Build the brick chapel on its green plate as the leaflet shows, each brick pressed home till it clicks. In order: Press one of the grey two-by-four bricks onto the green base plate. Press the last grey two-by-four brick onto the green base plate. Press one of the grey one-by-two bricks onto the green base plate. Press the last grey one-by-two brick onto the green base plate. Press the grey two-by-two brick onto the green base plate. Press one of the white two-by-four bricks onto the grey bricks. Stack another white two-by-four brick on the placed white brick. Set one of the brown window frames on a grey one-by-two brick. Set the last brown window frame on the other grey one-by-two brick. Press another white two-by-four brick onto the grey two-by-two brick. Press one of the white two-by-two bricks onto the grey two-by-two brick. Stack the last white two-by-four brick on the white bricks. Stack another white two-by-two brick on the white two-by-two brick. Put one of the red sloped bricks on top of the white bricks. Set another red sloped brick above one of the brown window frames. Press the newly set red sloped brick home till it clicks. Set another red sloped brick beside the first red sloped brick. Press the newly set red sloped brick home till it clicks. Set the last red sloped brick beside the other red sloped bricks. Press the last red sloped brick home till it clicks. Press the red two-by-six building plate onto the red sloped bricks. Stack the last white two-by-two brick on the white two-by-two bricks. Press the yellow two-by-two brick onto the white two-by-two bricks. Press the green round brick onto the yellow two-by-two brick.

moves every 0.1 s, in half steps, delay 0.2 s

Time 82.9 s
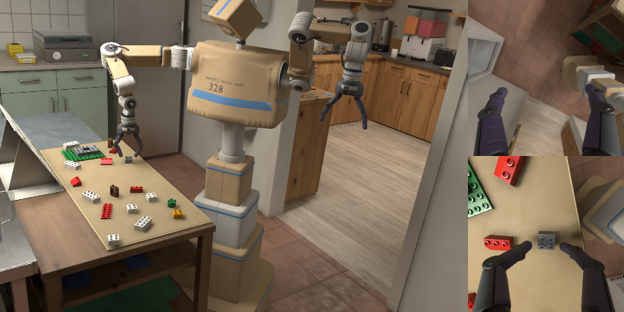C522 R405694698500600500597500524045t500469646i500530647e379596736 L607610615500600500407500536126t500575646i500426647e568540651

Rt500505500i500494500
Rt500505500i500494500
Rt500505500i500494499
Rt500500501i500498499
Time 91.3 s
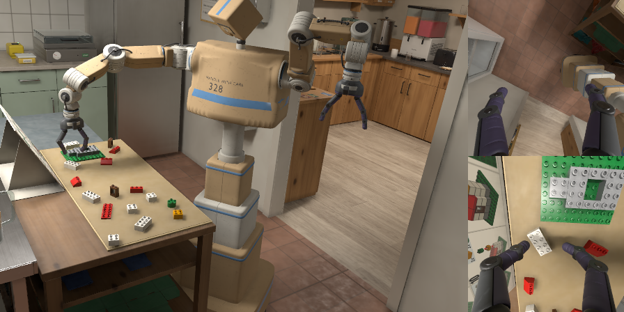C522 R352685678500600500581500558054t500465646i500535646e386594716 L607610615500600500407500536126t500575646i500426647e568540651

hold
hold
R503496504
R503496506
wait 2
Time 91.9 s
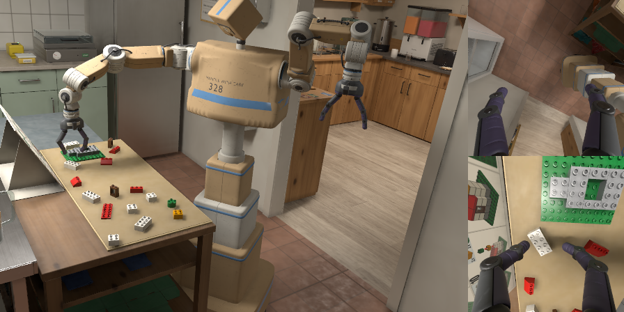C522 R352685678500600500582500558054t500465646i500535646e386594716 L607610615500600500407500536126t500575646i500426647e568540651

hold
B501501504
B504505516
B509510533
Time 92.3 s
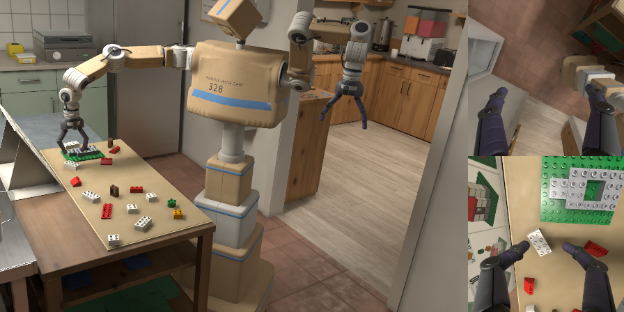C522 R352685678500600500582500558054t500465646i500535646e386594717 L607610615500600500407500536126t500575646i500426647e568540651

B513515550
B516519562
B518521569
B518521568
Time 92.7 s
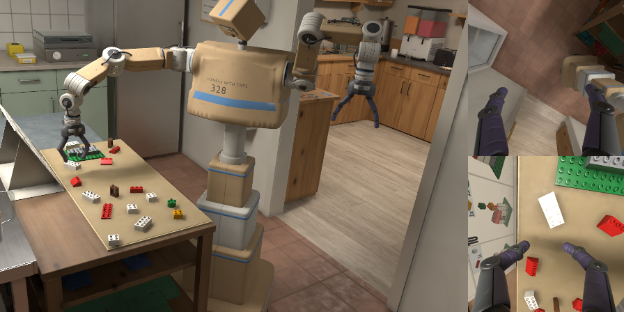C522 R362685655500600500575500566054t500465646i500535646e390594701 L622610620500600500403500526126t500575646i500426647e577540651

B516520563
B513517553
B510512540
B506506522
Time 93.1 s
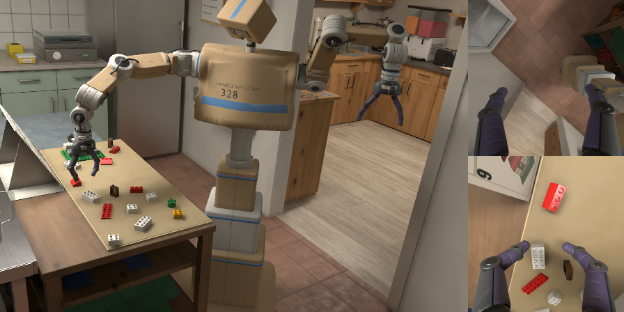C522 R384685618500600500561500579054t500465646i500535646e403594669 L647610631500600500400500508126t500575646i500426647e596540655

hold
hold
hold
hold
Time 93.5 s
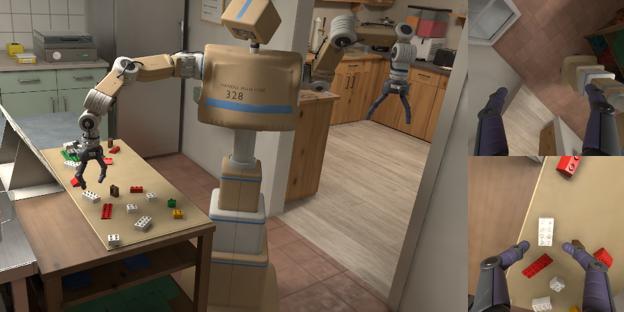C522 R392685608500600500557500582054t500465646i500535646e410594656 L653610636500600500400500502126t500575646i500426647e603540657

hold
hold
hold
hold
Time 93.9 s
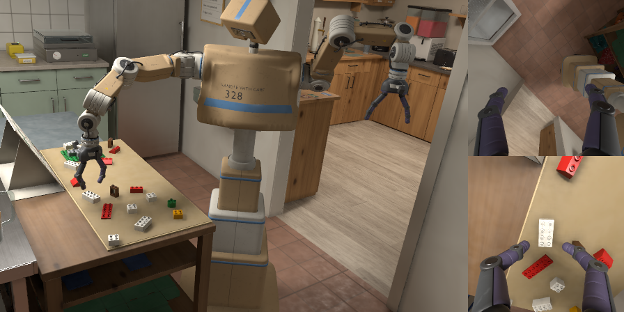C522 R392685608500600500557500582054t500465646i500535646e410594656 L653610636500600500400500502126t500575646i500426647e603540657

R500520506t500505500i500495500
R498542507500502500500
R498552507t500505500
R500544503t500505500i500495500
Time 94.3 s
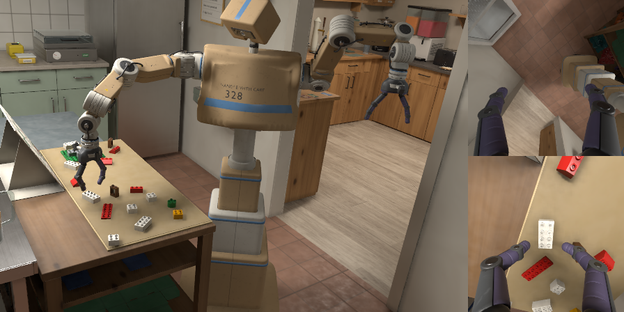C522 R391688609500600500557500582050t500467646i500533646e410595656 L653610636500600500400500502126t500575646i500426647e603540657

R501530504t500505500i500495500
R501514504t500505500
R503502503t500505500i500495500
Rt500505500i500495500
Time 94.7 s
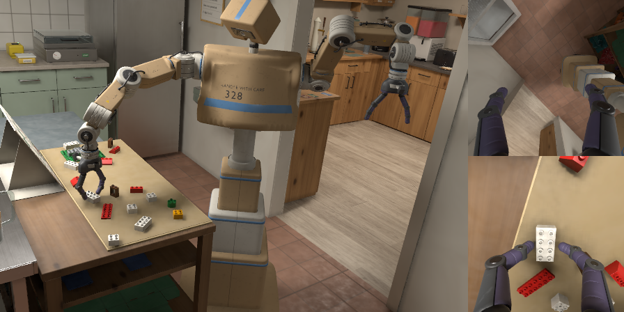C522 R391697609500600500558500582038t500473646i500528646e413602654 L653610636500600500400500502126t500575646i500426647e603540657

Rt500505500
Rt500505500i500495500
Rt500505498i500492498
Rt500517493i500474490
Rt500528486i500460478
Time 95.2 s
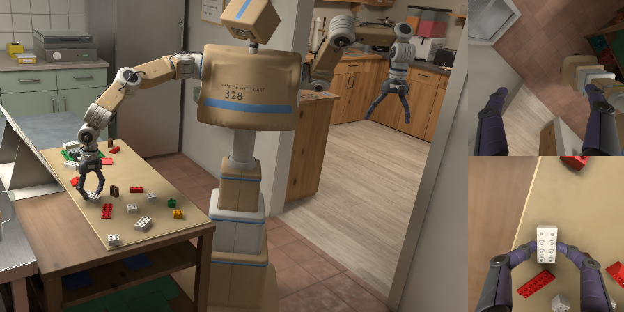C522 R391697609500600500558500582029t500478646i500524647e413603654 L653610636500600500400500502126t500575646i500426647e603540657

R503494506t500531483i500456473
R503484506t500531483i500456473
R504472513t500531484i500456474
R505462538500502500500
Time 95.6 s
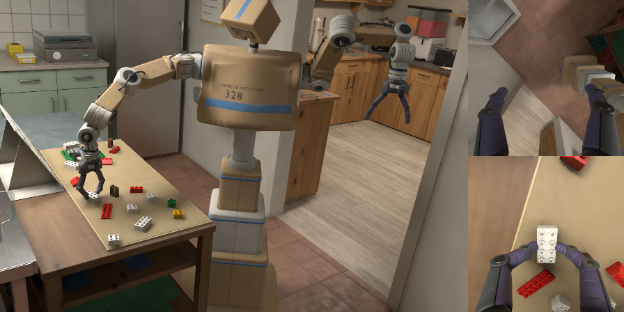C522 R391697609500600500558500582025t500480645i500522646e413603654 L653610636500600500400500502126t500575646i500426647e603540657

R507460564500504500500
R509460587500506500500
R511460601500508500500
R513464602501508499500
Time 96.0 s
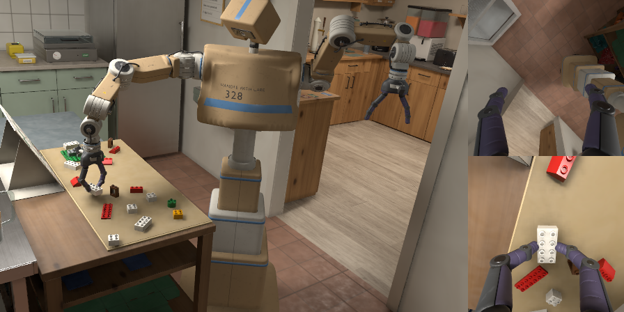C522 R391691615500600500559500581024t500481645i500522646e404596663 L653610636500600500400500502126t500575646i500426647e603540657

R513466602501508499500
R510476588501506499500
R509484578501506499500
R508496556
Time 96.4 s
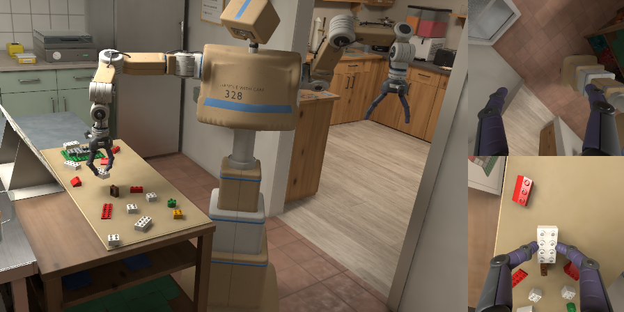C522 R393684635499600499563501578024t500481645i500522646e391593685 L653610636500600500400500502126t500575646i500426647e603540657

R506504536
R505504517
R504500507
R503498503501502499500
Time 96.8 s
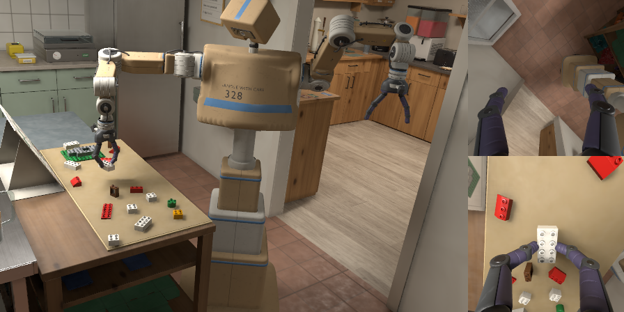C522 R394683647499600499565501576024t500481645i500522646e388594696 L653610636500600500400500502126t500575646i500426647e603540657

hold
hold
hold
hold
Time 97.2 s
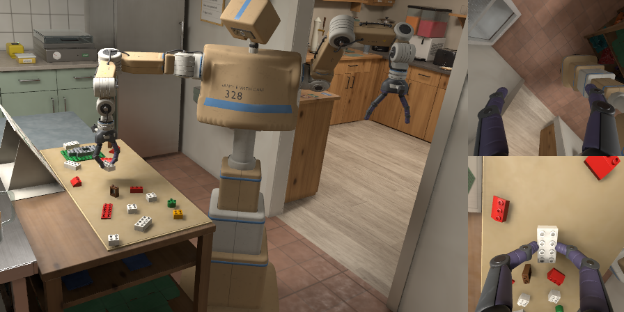C522 R395684648500600500566500575024t500481645i500522646e388594696 L653610636500600500400500502126t500575646i500426647e603540657

hold
R501496499
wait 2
R503498503
hold
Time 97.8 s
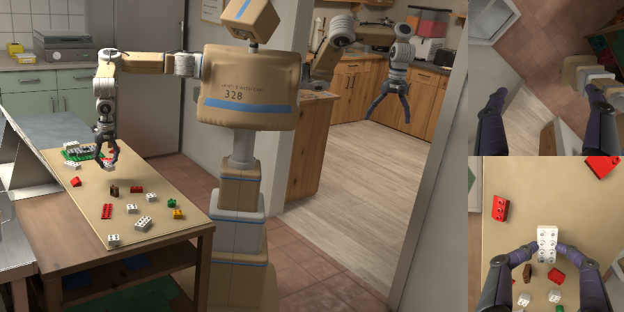C522 R395684647500600500566500575024t500481645i500522646e388594696 L653610636500600500400500502126t500575646i500426647e603540657

B498498497
B491492487
B480483472
B470475459
B464470450
B462468447
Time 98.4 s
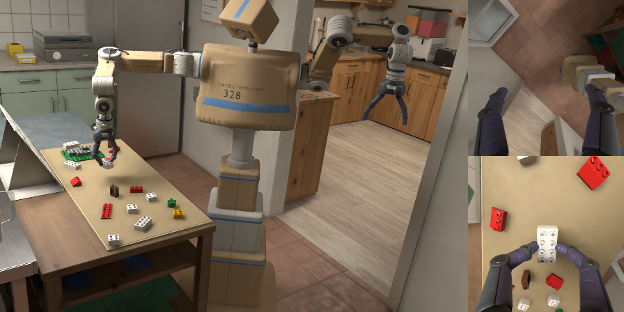C522 R390683655499600501569500573024t500481645i500522646e384594705 L648611634499600501400499506126t500575646i500426647e598540658

B461468447
B464471451
B473477462
Rt500530485i500455473 B483485475
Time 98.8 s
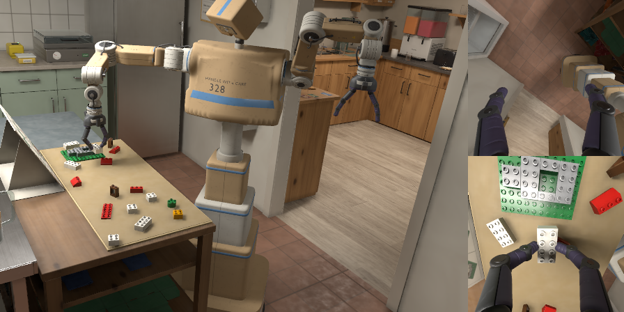C522 R370684694500600500579500562024t500481645i500522646e372594743 L621609635500600500402500521126t500575646i500426647e577540665

hold
hold
hold
hold
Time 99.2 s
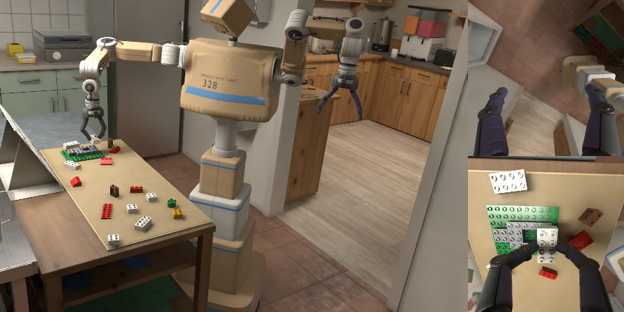C522 R363684715500600500583500556024t500481645i500522646e369594762 L609609637500600500404500528126t500575646i500426647e568540669

hold
hold
hold
hold
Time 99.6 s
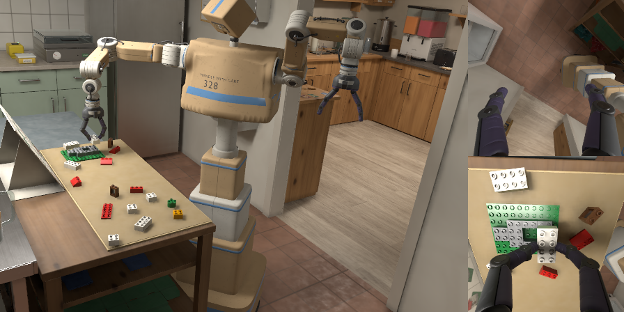C522 R363684714500600500583500556024t500481645i500522646e369594763 L609610636500600500404500528126t500575646i500426647e567540669

hold
hold
R498500499501500498500
R496504495
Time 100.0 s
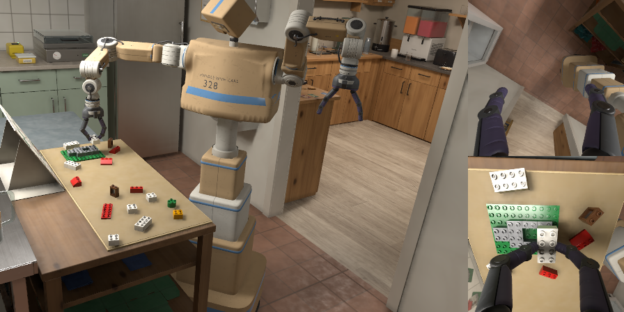C522 R363684714500600500583500556024t500481645i500522646e369594762 L609610636500600500404500528126t500575646i500426647e567540669

R499516494501500498500
R501524498
R503526502
R502518501
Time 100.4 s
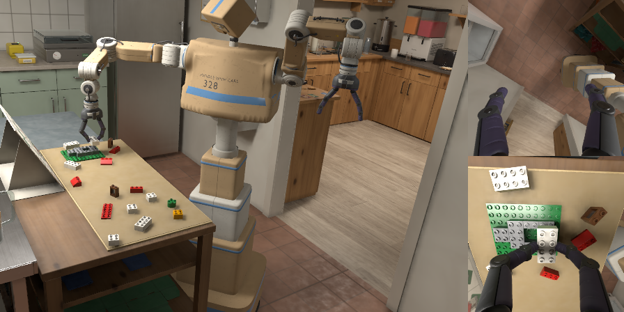C522 R362686713501600501583498556024t500481645i500522646e369594760 L609610636500600500404500528126t500575646i500426647e567540669

R503510502
R502504501
R503500502
hold
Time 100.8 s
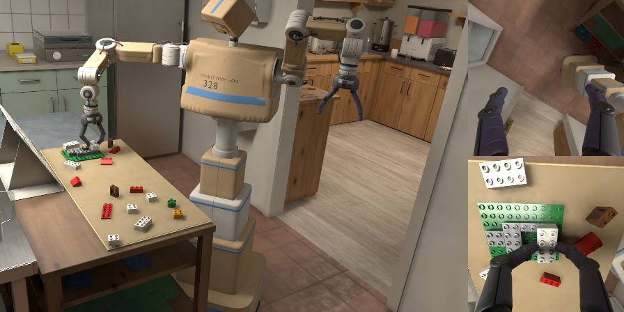C522 R362690713502600501583498556024t500481645i500522646e369595759 L609610636500600500404500528126t500575646i500426647e567540669

hold
R501498506
R500496507500498500500
hold
R502500504
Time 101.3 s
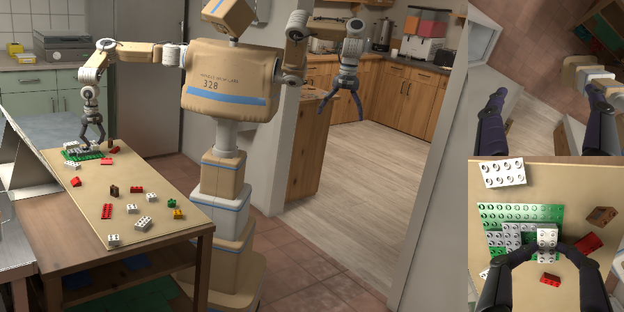C522 R362690713501600501583498556024t500481645i500522646e369595759 L609610636500600500404500528126t500575646i500426647e567540669

R503502502499500502500
R503506502498500503500
R502508504
R502512504
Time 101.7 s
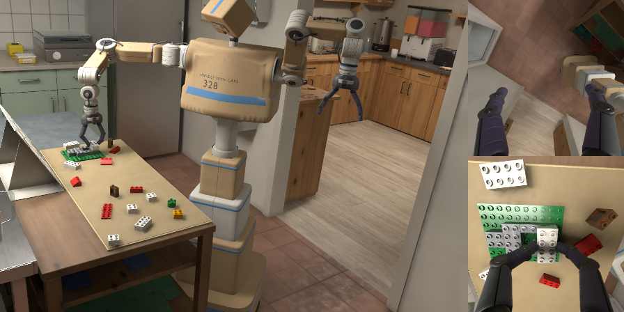C522 R362691713501600501583499556024t500481645i500522646e369595759 L609610636500600500404500528126t500575646i500426647e567540669

R500514504
R500518504t500531484i500456475
R498520506
R498520506
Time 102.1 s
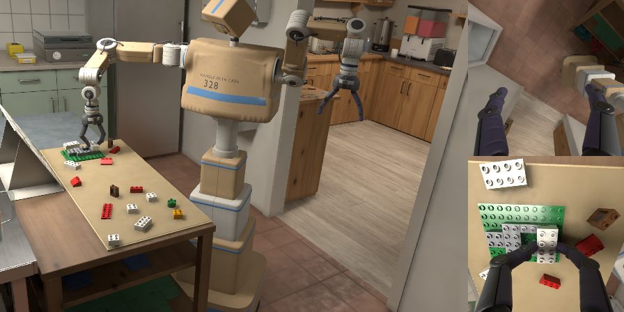C522 R362691713500600500583500556024t500481645i500522645e369595760 L610610636500600500404500528126t500575646i500426647e567540669

R500518507
R500518507
hold
hold
R501508506t500516494i500475491
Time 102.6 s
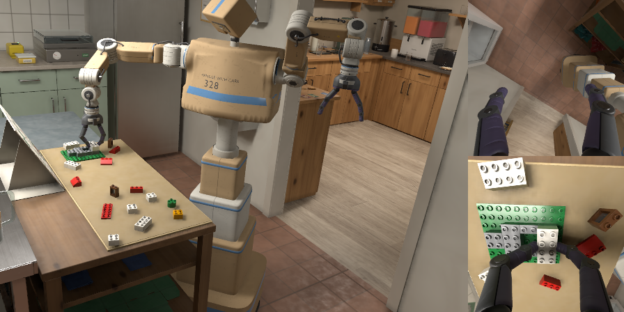C522 R362692713500600500583500556024t500481645i500522645e369596760 L610610636500600500404500528126t500575646i500426647e567540669

R502500504t500499500i500499500
R502500501t500498500i500502500
R502496501t500497500i500504500
R503482502t500493500i500505500
R502466501500504500500t500492501i500506501
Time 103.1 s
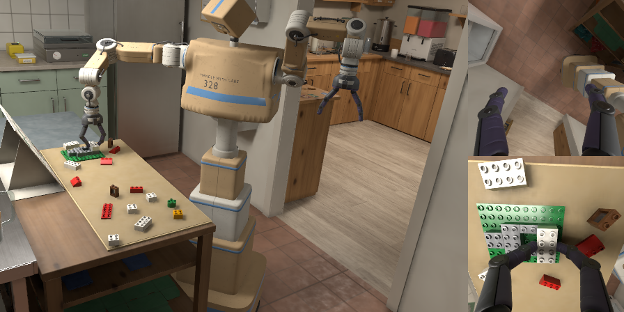C522 R362692713500600500583500556028t500479645i500523646e369596760 L609610636500600500404500528126t500575646i500426647e567540669

R494452494500518500500i500504501
R484450488500538500500
R474466481500558500500
R467482477502574501500
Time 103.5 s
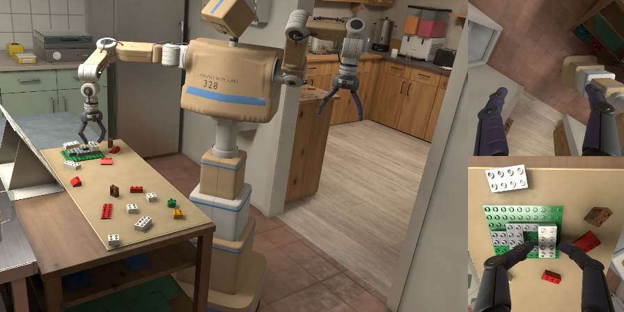C522 R361686713500600500585500552041t500471646i500529646e369594761 L609610636500600500404500528126t500575646i500426647e567540669

R466492476502582501500
R467496477500584500500
R471498479499582502500e503496466
R469500478501580503500
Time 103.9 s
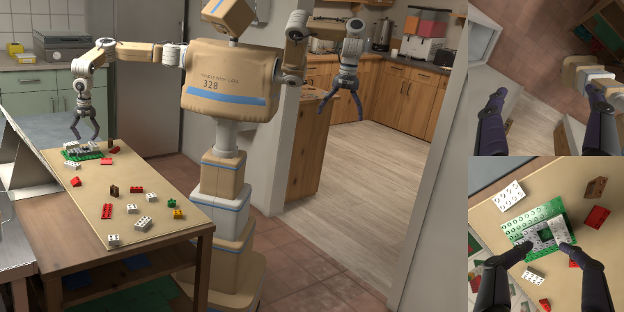C522 R355682708501600500600499506043t500470646i500530647e369594756 L609610636500600500404500528126t500575646i500426647e567540669

R471502479501572503500
R476508482499560502500
R482510487499544502500
R488512493500530500500
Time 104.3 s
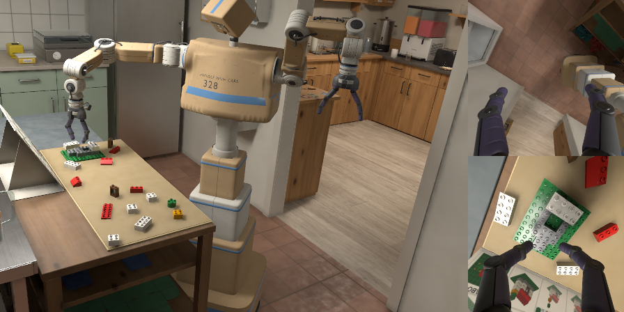C522 R348683704501600500587500451043t500470646i500530647e369594748 L609610636500600500404500528126t500575646i500426647e567540669

R497508498500516500500
hold
R503496502499500502500
hold
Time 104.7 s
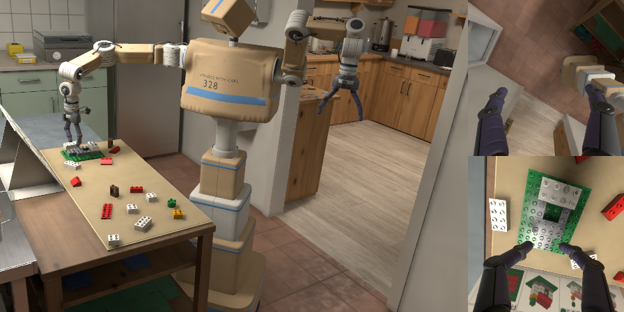C522 R345685701501600500573500432043t500470646i500530647e370595744 L609610636500600500404500528126t500575646i500426647e567540669

hold
B499499499
B496493492
B490484480
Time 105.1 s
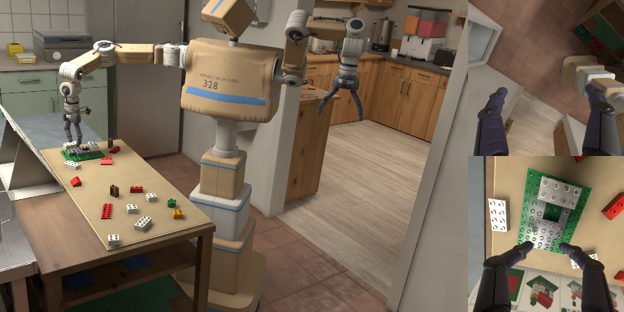C522 R345685701500600500573500432043t500470646i500530647e370595744 L609610636500600500404500528126t500575646i500426647e567540669

B484476471
B484475471
B488481478
hold
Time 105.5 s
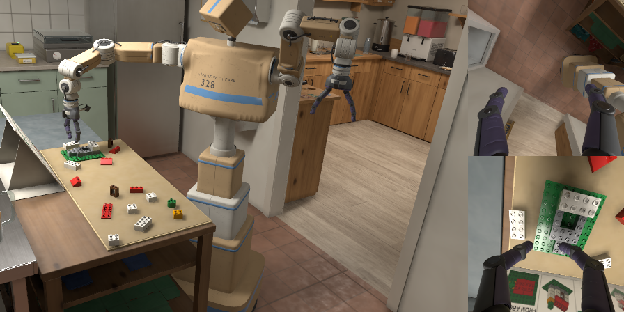C522 R339685714500600500570500429043t500470646i500530647e366595757 L600610636500600500405500533126t500575646i500426647e559540672

hold
hold
hold
hold
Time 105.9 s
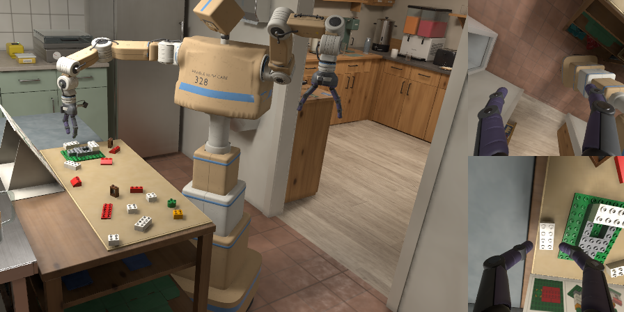C522 R334685726500600500567500426043t500470646i500530647e363595766 L592610637500600500407500536126t500575646i500426647e553540673

hold
hold
hold
hold
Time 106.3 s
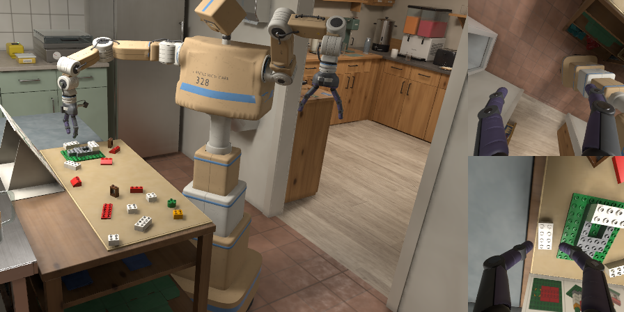C522 R334685726500600500567500426043t500470646i500530647e363595766 L591609638500600500407500536126t500575646i500426647e552540674

hold
R501520503
R499542502500502500500
R500550500
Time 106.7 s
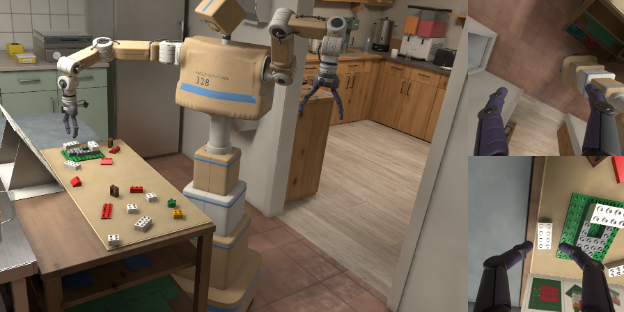C522 R334685725500600500567500426043t500470646i500530647e363595766 L592610637500600500407500536126t500575646i500426647e552540674

R501542498
R503526499
R504512502
hold
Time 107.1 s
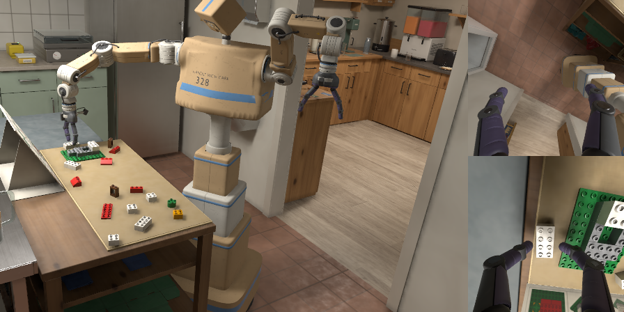C522 R334695725501600500567500425043t500470646i500530647e363600762 L592610637500600500407500536126t500575646i500426647e552540674

hold
hold
Rt500505500i500495500
hold
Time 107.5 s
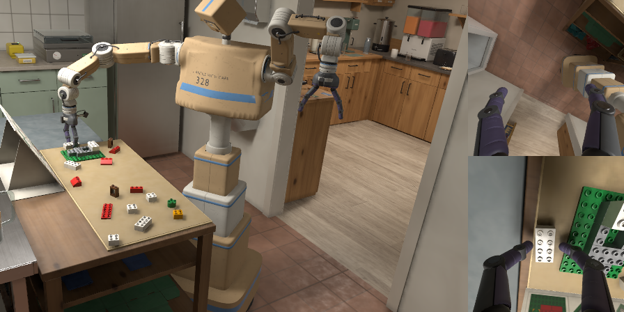C522 R334697725500600500567500425043t500470646i500530647e363601762 L592610637500600500407500536126t500575646i500426647e552540674

Ri500495500
Rt500505500i500495500
Ri500495500
Rt500505500i500495500
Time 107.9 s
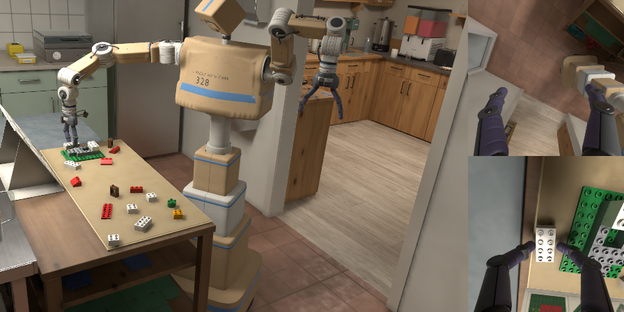C522 R334697725500600500567500425033t500475646i500525647e363601762 L592610637500600500407500536126t500575646i500426647e552540674

Rt500501500i500498500
Rt500512495i500481493
Rt500524489i500465482
Rt500532483i500455472
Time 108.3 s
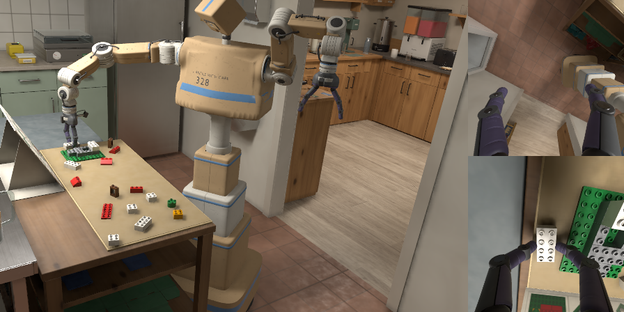C522 R334697725500600500567500425029t500477646i500523647e363601762 L592610637500600500407500536126t500575646i500426647e552540674

R502498501i500456473
hold
R504498502t500530485
hold
hold
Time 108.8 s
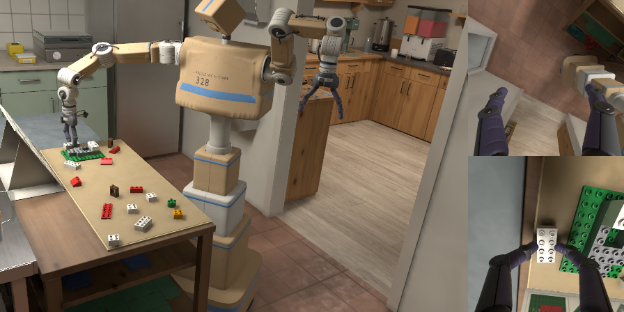C522 R334697725500600500567500426024t500480645i500521646e363601762 L592610637500600500407500536126t500575646i500426647e552540674

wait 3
R504488502500496500500
R504474500500492500500
R513458498500478500500
R526448493500456500500
R540448487500434500500
